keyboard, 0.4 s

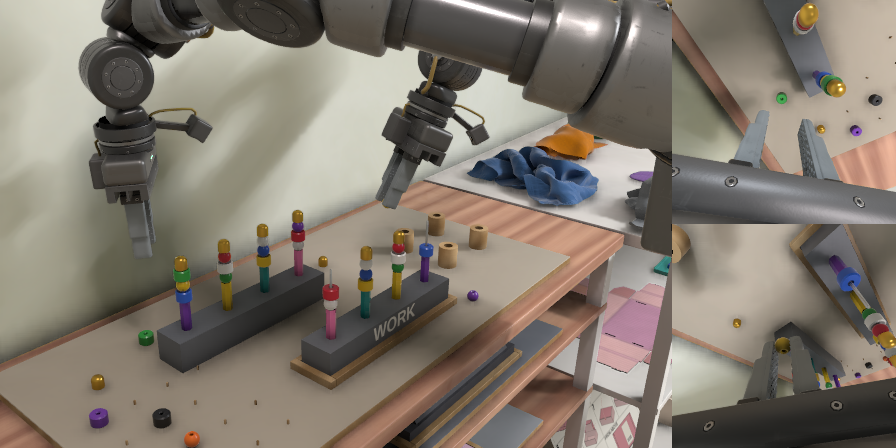R 76 365 963, -40 91 -14, 34 0 -94, 15. L -237 363 802, 5 100 1, 13 0 -99, 32. Base. Camera 521, 0 39 92, 100 0 0

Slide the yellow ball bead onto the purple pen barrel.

R> d38 r17 s48 q10 x5 L> a7 f77 w1 e14 j1
